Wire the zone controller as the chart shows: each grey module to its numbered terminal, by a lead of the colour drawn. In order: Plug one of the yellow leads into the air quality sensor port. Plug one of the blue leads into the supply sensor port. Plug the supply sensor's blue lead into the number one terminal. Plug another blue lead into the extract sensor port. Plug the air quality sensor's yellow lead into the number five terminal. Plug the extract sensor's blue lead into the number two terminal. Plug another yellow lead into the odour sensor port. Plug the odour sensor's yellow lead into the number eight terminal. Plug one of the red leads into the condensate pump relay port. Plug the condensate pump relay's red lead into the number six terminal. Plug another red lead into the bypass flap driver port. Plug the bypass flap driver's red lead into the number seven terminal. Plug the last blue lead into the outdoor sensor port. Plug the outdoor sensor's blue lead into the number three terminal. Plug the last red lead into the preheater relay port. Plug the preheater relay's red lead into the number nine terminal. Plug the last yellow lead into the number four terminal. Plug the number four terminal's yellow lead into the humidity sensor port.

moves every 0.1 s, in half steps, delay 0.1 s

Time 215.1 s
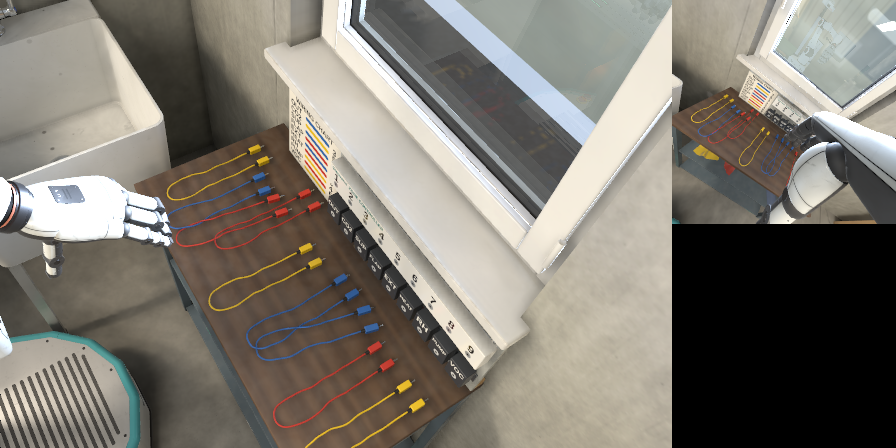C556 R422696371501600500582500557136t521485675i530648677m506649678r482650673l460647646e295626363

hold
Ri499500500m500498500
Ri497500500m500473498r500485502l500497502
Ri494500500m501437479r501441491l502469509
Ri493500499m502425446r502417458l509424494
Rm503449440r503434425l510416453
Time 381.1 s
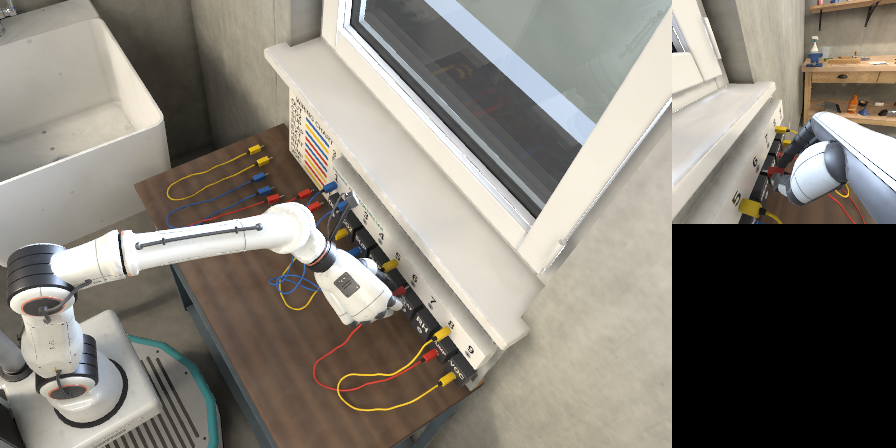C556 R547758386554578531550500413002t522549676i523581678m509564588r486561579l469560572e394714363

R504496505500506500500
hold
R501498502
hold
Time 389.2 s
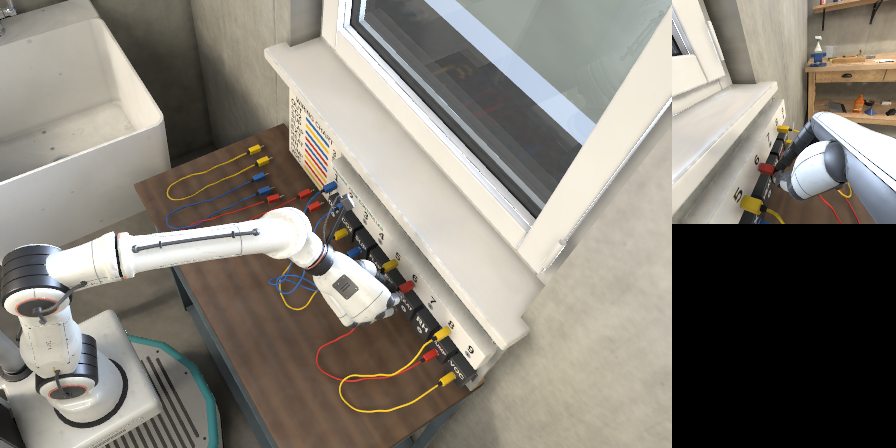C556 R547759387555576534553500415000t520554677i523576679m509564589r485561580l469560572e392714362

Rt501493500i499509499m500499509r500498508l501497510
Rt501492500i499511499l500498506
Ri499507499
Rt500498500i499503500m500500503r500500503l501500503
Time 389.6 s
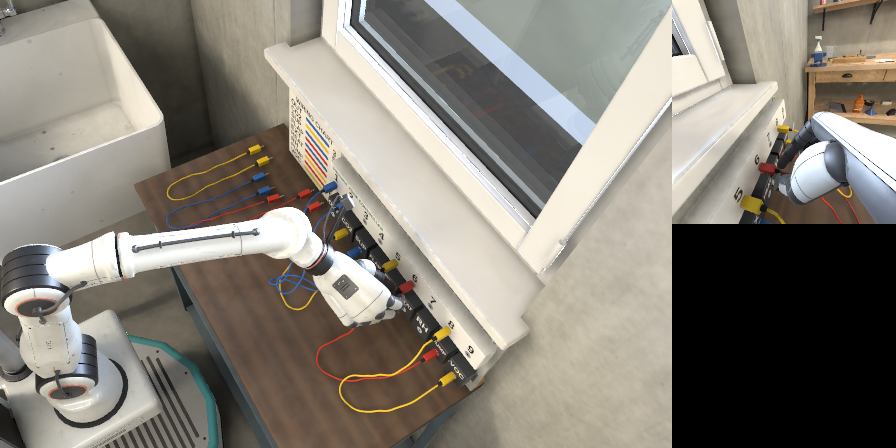C556 R547759387555576534553500415006t521547677i522586678m509562599r486559588l469556581e392714362

Rm500500503
Rm500500503r500500503
Ri500499500m499500503r500499502l500500502
Rm499500503r500499502
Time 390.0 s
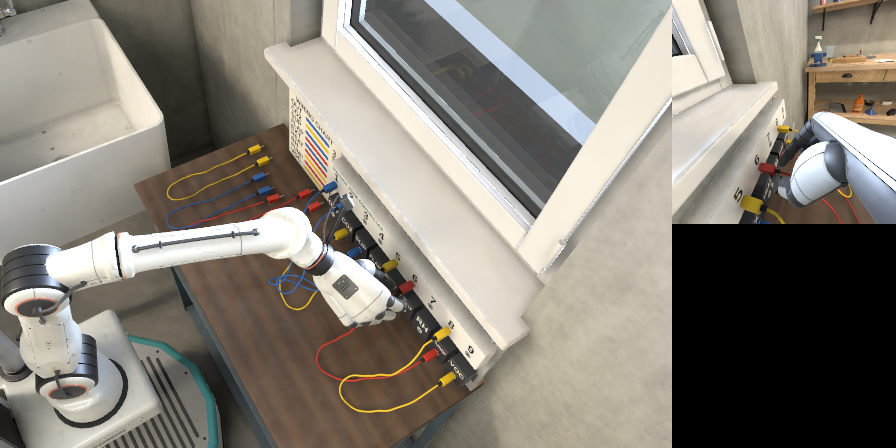C556 R547759387555576534553500415007t521546677i522587678m509562604r486558593l469556585e392714362

Rm500500503
Rr500499501
R497500499l501500500
R495504498
R494506496
hold
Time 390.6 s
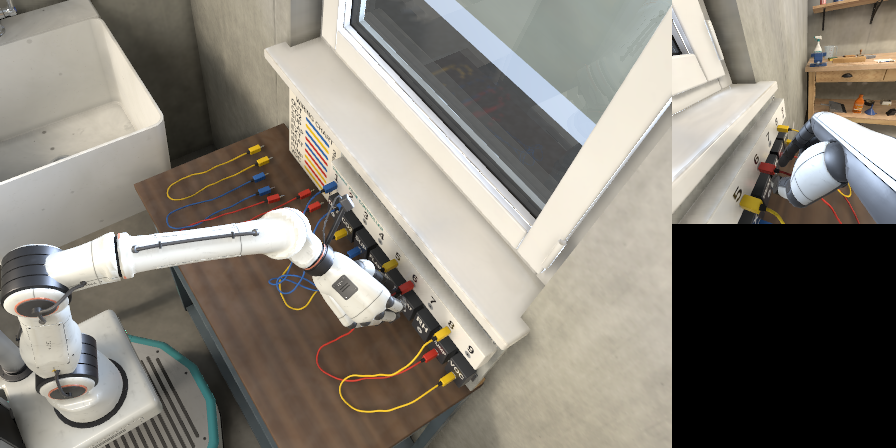C556 R546760387555576534553500415007t521546677i522587678m509562605r486557594l470556585e391714362

R497500499
hold
Rt500505500i500495500
hold
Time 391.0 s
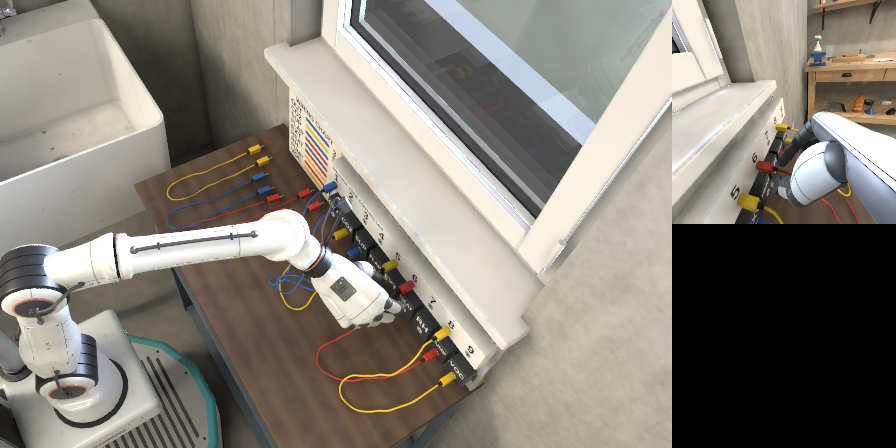C556 R546760387555576534553500415005t521547677i522585678m509562605r486557594l470556585e391714362

Rt500505500i500495500
Rt500504500i500495500
Rt500504500i501495500
Rt500504500i501494500
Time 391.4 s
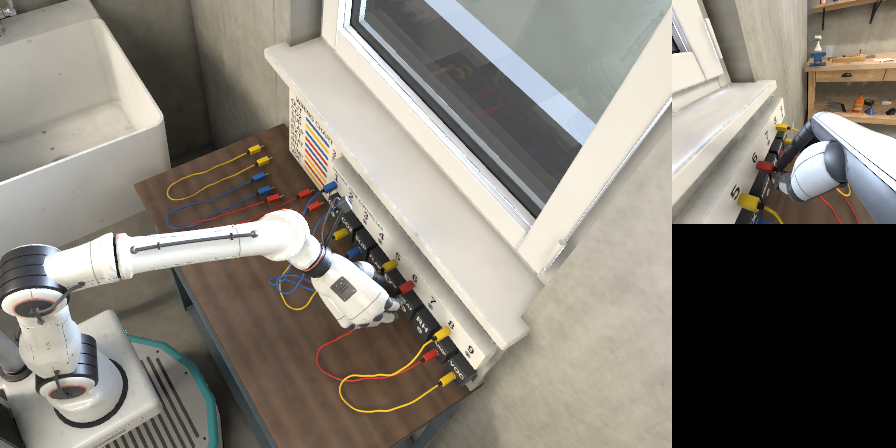C556 R546760387555576534553500415000t521553677i523579679m509562605r486557594l470556585e391714362

Rt500504500
Rt500505500i500500499
Rt500503499i500495499
Rt501506498i502490498m500500498r500500498l500500498
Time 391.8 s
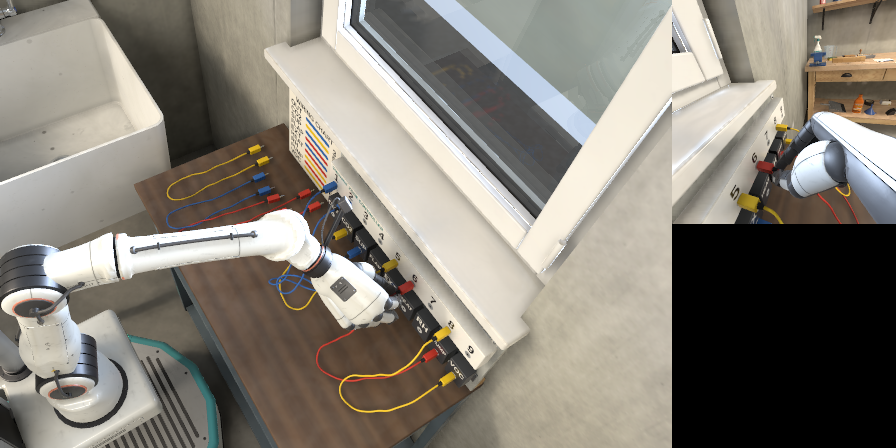C556 R546760387555576534553500415000t521555677i523578679m509562605r486557593l470556585e391714362

Rt501510497i502486496m500499495r500500496l501500496
Rt501513496i502485495r500500496
Rt501514496i502485495m500500495r500500496l501501496
Rm500500495r500500496l501501496
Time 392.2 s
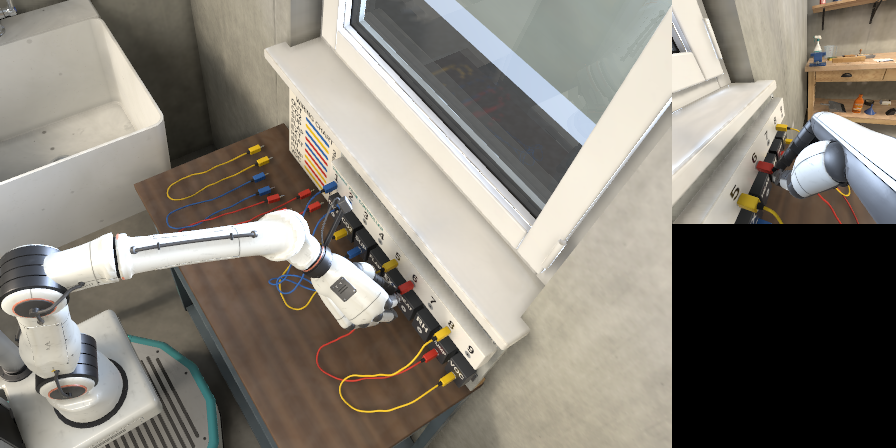C556 R546760386555576534553500415000t521556677i523576679m509562600r486557589l470556580e391714362

Rm500500496r500501496
Rm500500496r500501496l500501497
Rm500500496r500501496l500501497
R503496503m500500496r500501496l500501497
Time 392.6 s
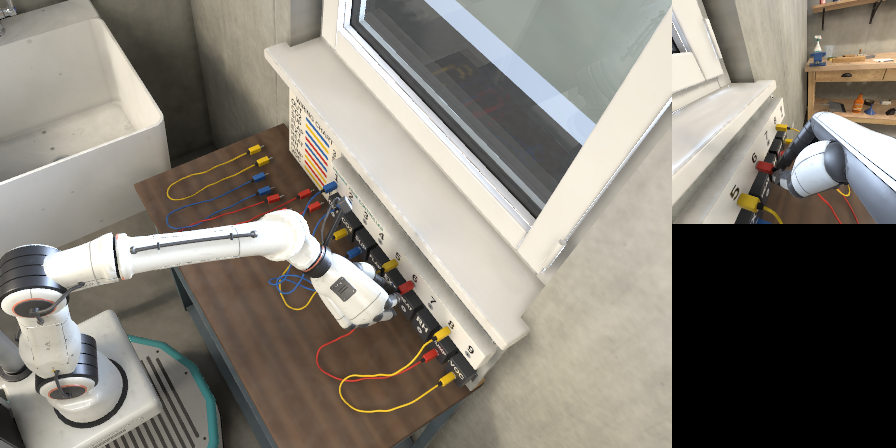C556 R546760386555576534553500415000t521556677i523576679m509562594r486558584l470558576e391714362

R509494512m500501496l500501497
R513496517r499502498
R515498518m500502498r499502498l500501498
R513498517
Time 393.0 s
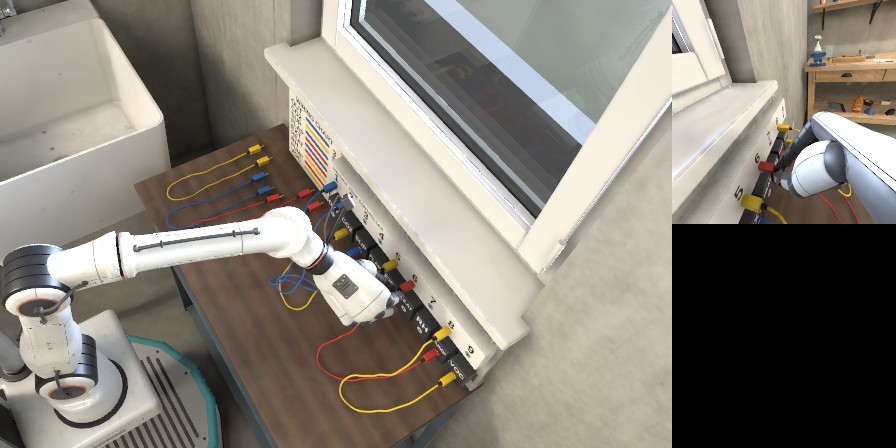C556 R547759388555577534553500415000t517557677i523577680m509563590r486559580l469559573e393714362

R510500515t505513496m500501499r500502499
R505498507
R499496496
R497496493
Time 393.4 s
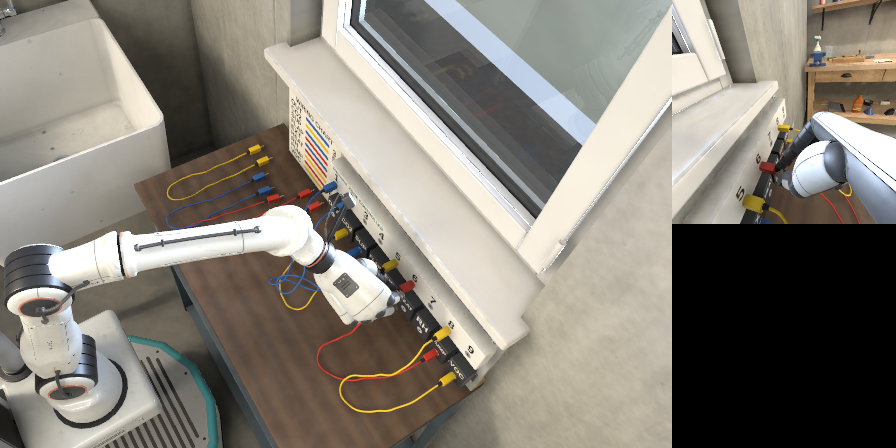C556 R547759388555577534553500415000t517557676i523578680m509564589r486561579l469559572e392714362

R498496494
hold
hold
hold
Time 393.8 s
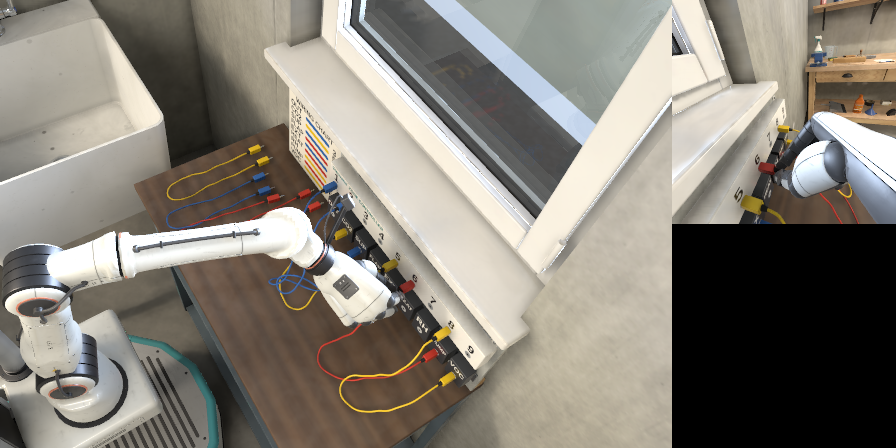C556 R547759387555576534553500415000t517557676i523577680m509564589r486561579l469559572e392714362

Rt505512497
Rt505506498i502490497m500500503r500499502l501499502
Rt504496500i500502499m500498510r500497509l501498504
Rt504491500i499509500m500499510r500499509l501497510
Rt503490500i498514500m500500509r500499506l501498506
R497498499i499508499m500501505r500500503l500499503
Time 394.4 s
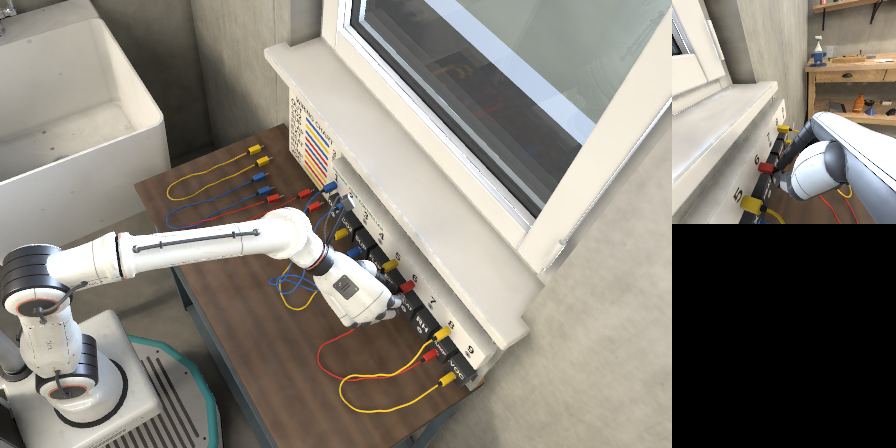C556 R547759387555576534553500415001t521550677i522583679m509563599r486559588l470556580e392714362

Rt500498500i500501499r500500503l500500503
Rm499499502r500500503
hold
Rm500499502r500499502l501500502
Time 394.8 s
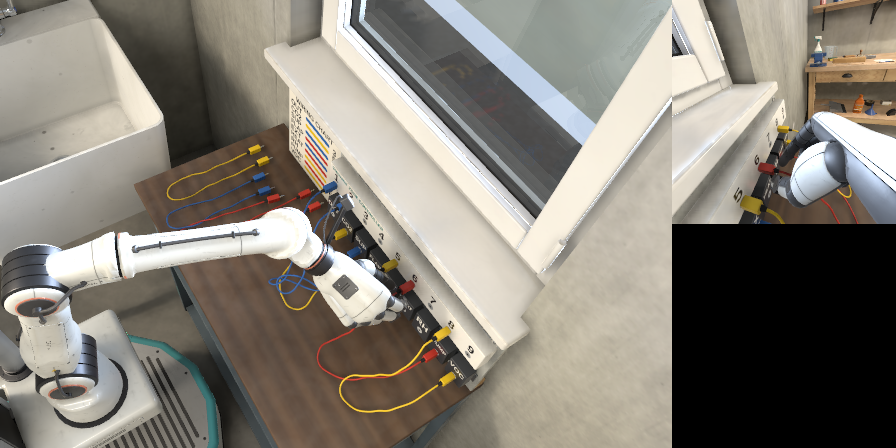C556 R547759387555576534553500415007t521546677i522587678m509562605r486558593l470556584e392714362

hold
Rr500499501
hold
R495494498t500497500i499503500
R484478491t500496500
R472464487t500497500
R461464498t500496500i500504500
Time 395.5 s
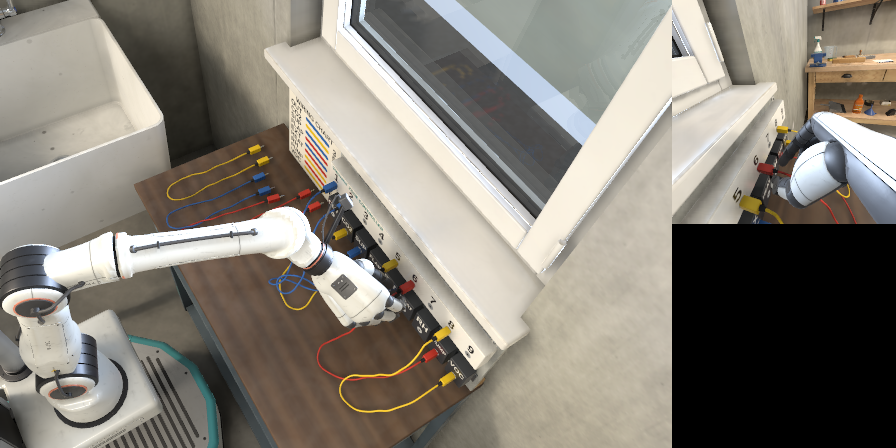C556 R545756386555576534553500415011t521543677i522589678m509562605r486557594l470556585e389713361

R451474518t500498500
R441484541499502503500t500497500i500504500
R434492557
R433496566499500503500
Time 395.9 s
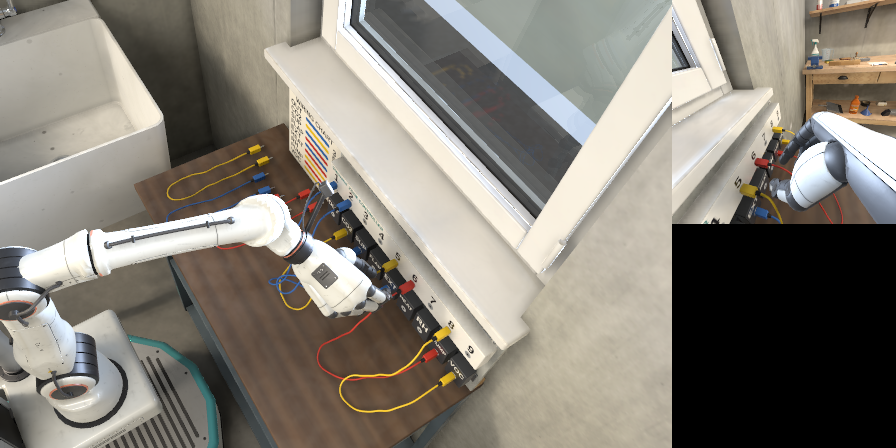C556 R533751392555576534552500415016t521540677i522593678m509562605r486557594l470556585e381713359

R432500568499500503500t500498500i499502500
R432500568499500503500t500499500
R430498569500500504500t500499500
R432498568500500504500t500499500i500501500
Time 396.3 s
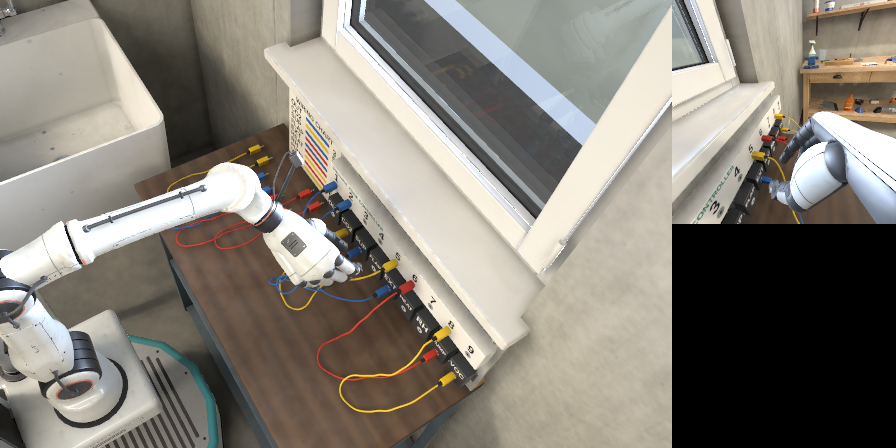C556 R519751406555577532551499414018t521539677i521594678m509562605r486557594l470556585e376712357

R432498568500500504500t500498500i500502500
R430498569500500504500
R432498568
R432498568500500504500
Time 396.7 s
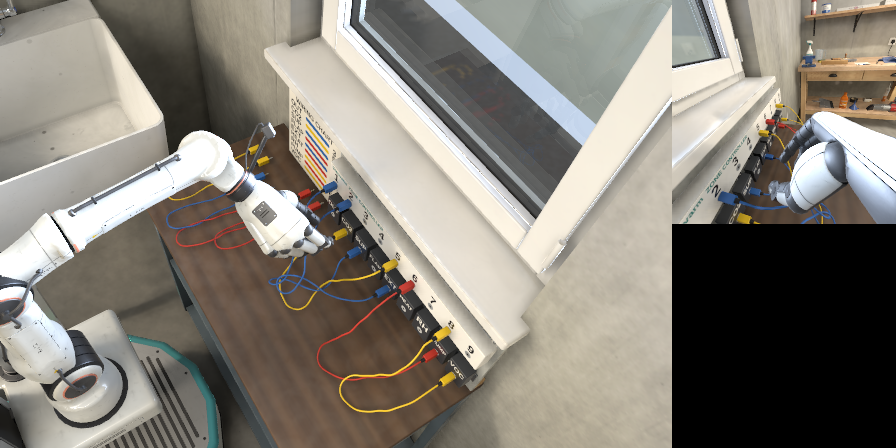C556 R504750421554578531550499414021t521537677i522596678m509562605r486557594l470556585e376712356

R432498568t501499500i500502500
R432498568
R432500568500500504500t500498500
R432498568
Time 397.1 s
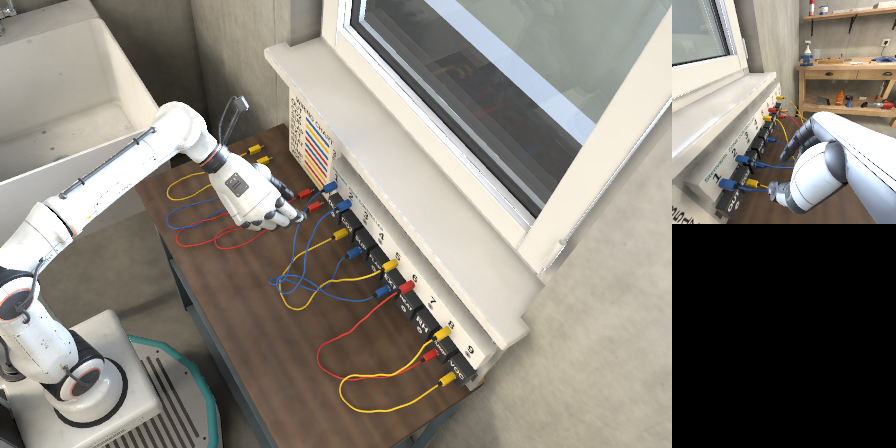C556 R489750436553579530549500413022t522536677i522597678m509562605r486557594l470556585e379712360

R434500568i500501500
R438508564499500503500
R448520556500500504500
R464540548500500504500
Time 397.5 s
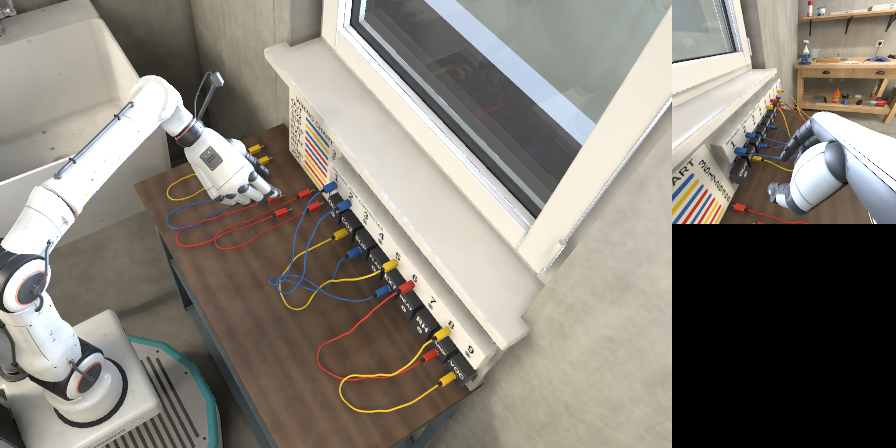C556 R476751451552580529548499413024t521535677i522598678m509562605r486557594l470556585e381713367

R481560535
R495580526499500503500
R503588518
R508592514499500503500
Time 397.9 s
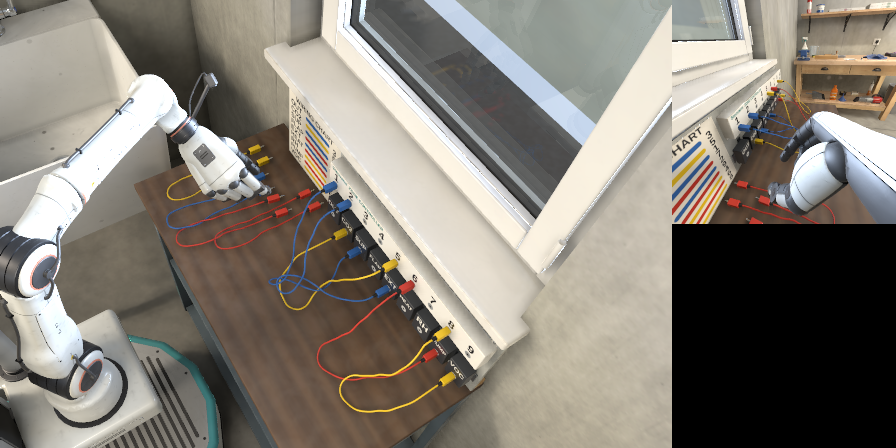C556 R473768459551581527548499412024t521535677i522598678m509562605r486557594l470556585e383714372

R507592512500500504500
R507590512
R504582511501500502500
R502548506
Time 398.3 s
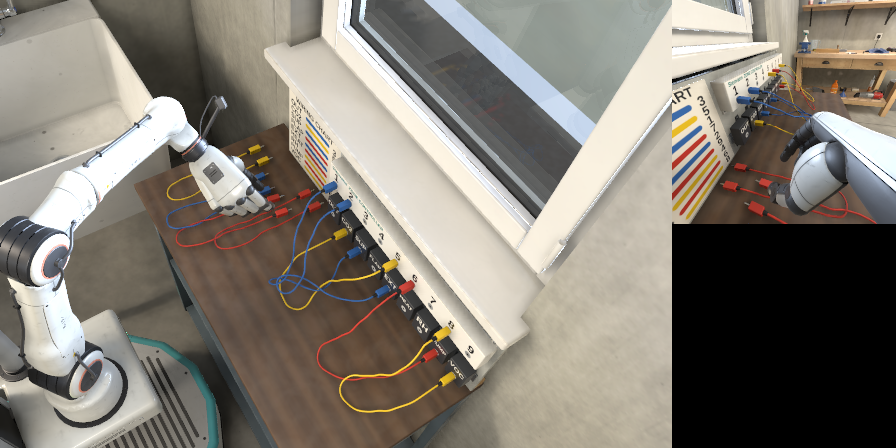C556 R474786462550582527547500412024t521535677i522598678m509562605r486557594l470556585e386715379

R500514500
hold
hold
hold
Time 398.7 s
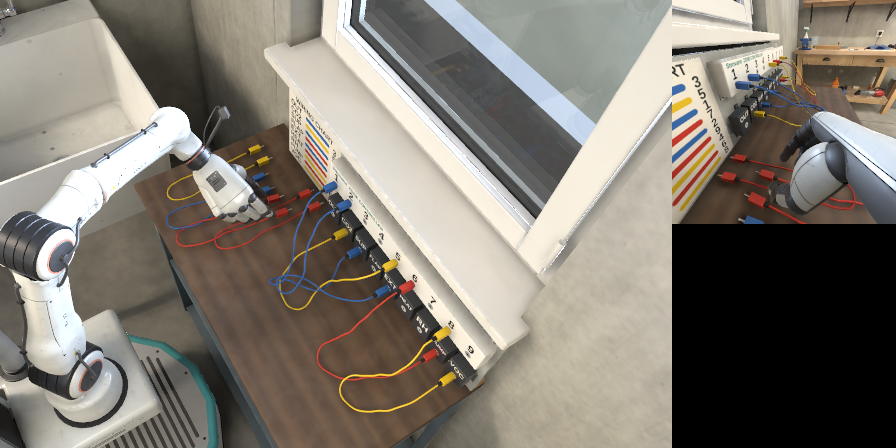C556 R474790462550582527547500412024t521535677i522598678m509562605r486557594l470556585e386715379

R511514502500502500500t500503500i499497500
R523530504500504500500i500497499l500500499
R525538503501506502500t501511498i501490498m500500497r500500497l500500497
R522532502t500504500i500496500m499500500r499500500l500499500
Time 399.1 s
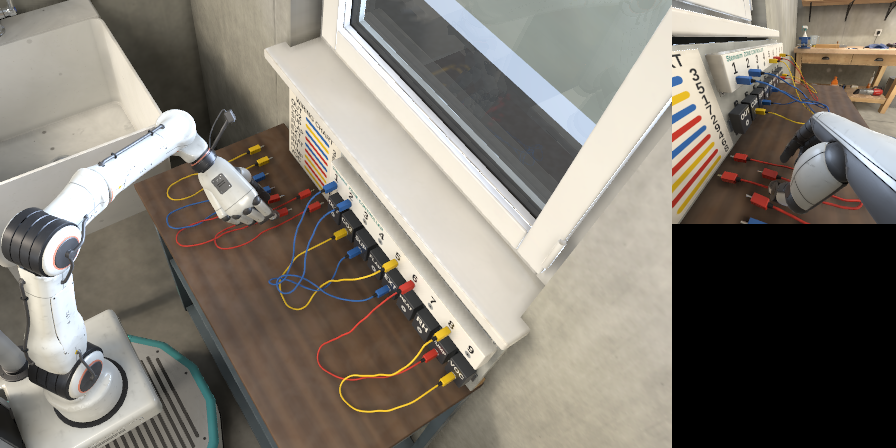C556 R478796463550583525545500411017t522540676i522593677m509562604r486557593l470556584e388717383

R516526503t500502501m500500501r500500501l500500501
R509522501t499500501i499499501m500500502r500500502
R505520502t500503500i500496500
R504518500i500498499
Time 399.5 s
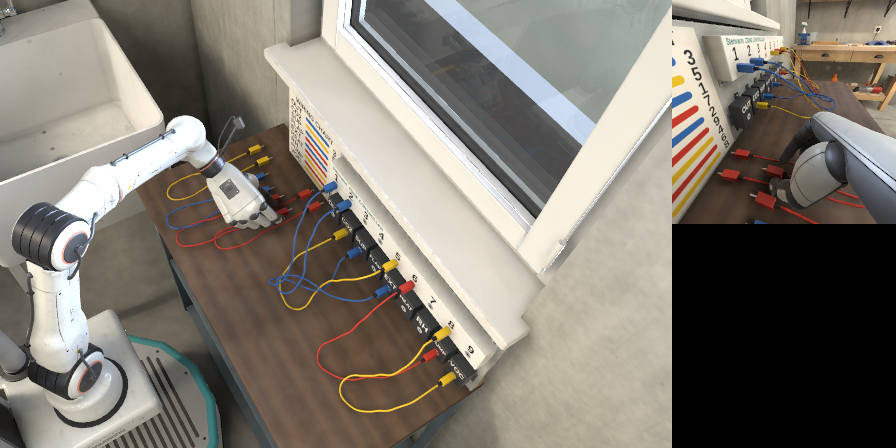C556 R481802464550583526545501411011t522544676i522590678m509562605r486557594l470556585e390718386

R504508499t501509498i501492498m500500498r500500498l501500498
R503508497t500516496i502485496m500499495r500500496l501500496
Rt500522493i503481494r500500496
Rm500500495r500500496l501501496
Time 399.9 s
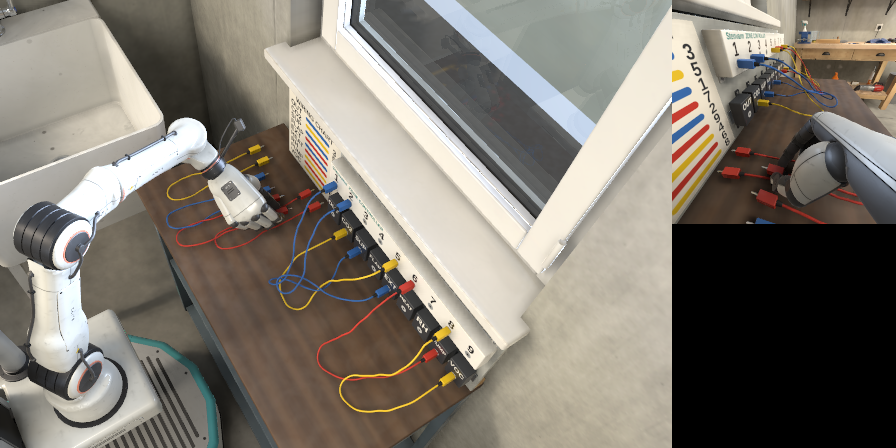C556 R481802464550583526545501411000t524551675i523582676m509561601r486557590l470556581e390718387

Ri502486495m500500495r500500496l501501496
Rr500500496
Rt499517495i502485495m500500496r500501496l500501497
Rm500500496r500501496l500501497
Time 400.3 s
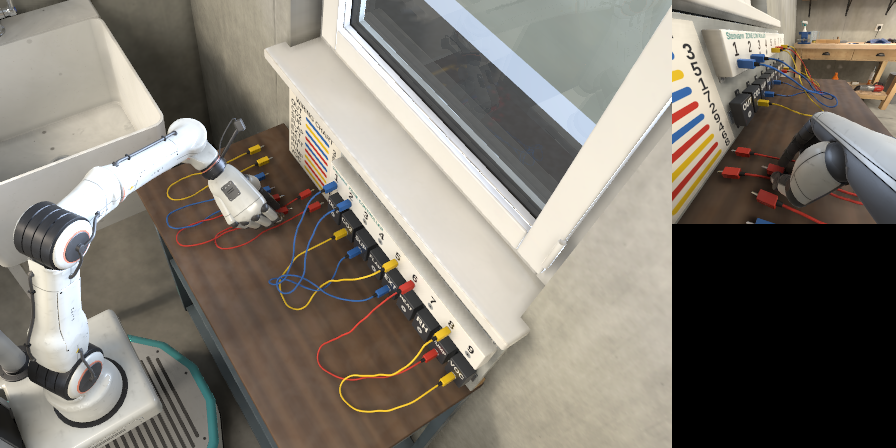C556 R481802464550583526545501411000t524551675i523582676m509562596r486557585l470557577e390718387

hold
R499482496t500518494i503484494m500500496r499501497l500501497
R495442493
R493406492t500518494m500501497r499502498
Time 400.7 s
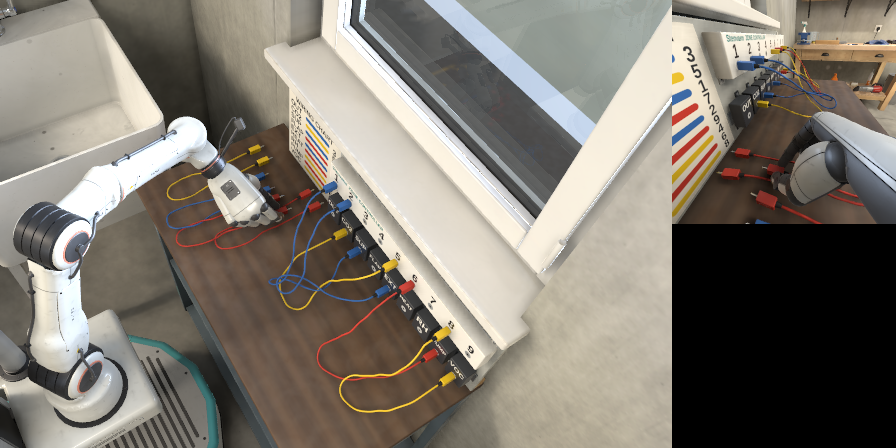C556 R481797464550583526545501411000t523552675i523582676m510562591r486558581l469559573e390718385

R490398491t500516495i502486495m500502498l500501499
R488400492500498500500t500518494i502483494r500502499
R489400493r500502499
R491400493
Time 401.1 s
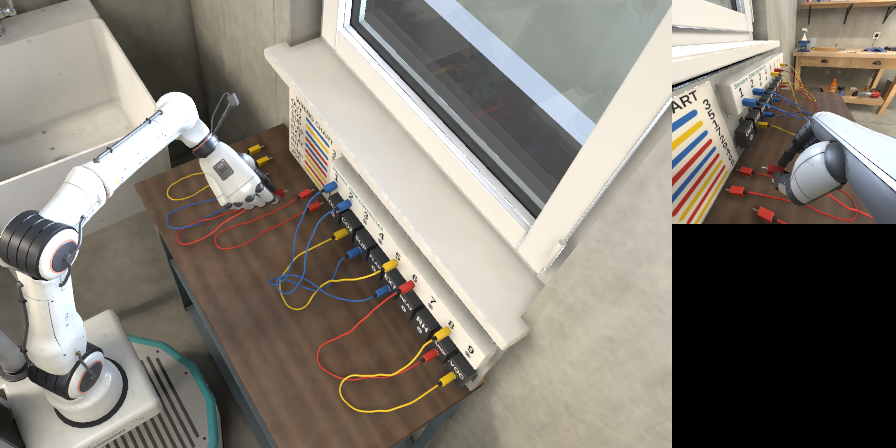C556 R478775462549583526546501411000t523552675i523582677m510564589r486560580l469560572e387715379

R491402493499500498500i503483494
R494406489
R500414483500498500500
R516432468
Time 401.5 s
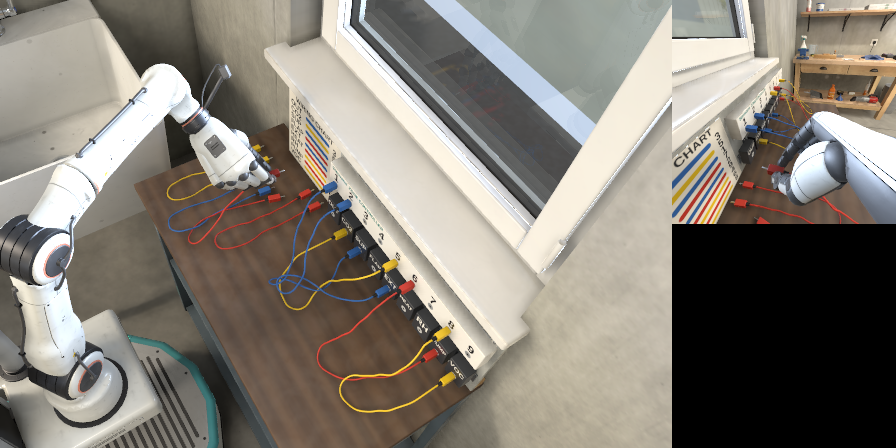C556 R477755460549583526546501411000t523552675i523583677m510564589r486561580l469560572e385715376

R537462450
R554486435
R562494426499498498500t500511497i502489497
R564496420t500513496i502487496
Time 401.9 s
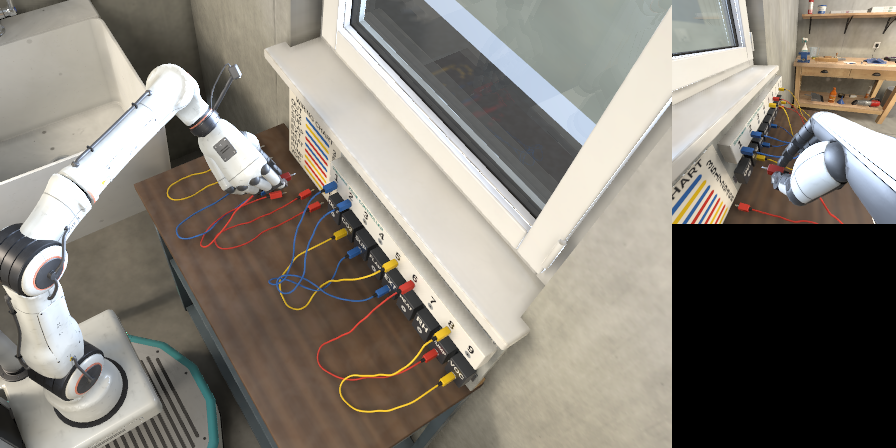C556 R487750447549583527547501412000t523552675i523583677m510564589r486561580l469560572e384713369

R563498423t500515495i502484494
R563498423499500498500t501517494i503482493
R564498420
R564498420499498498500t501518494i503482494
